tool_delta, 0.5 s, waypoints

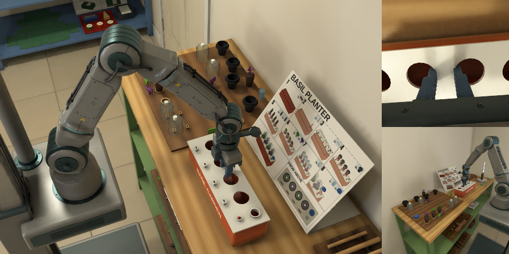R 92 1079 837, 1 100 0, 36 -1 -93, 26. Base. Camera 1174, -1 73 69, 100 1 0

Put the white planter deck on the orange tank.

R500501502500500500518 B500500500
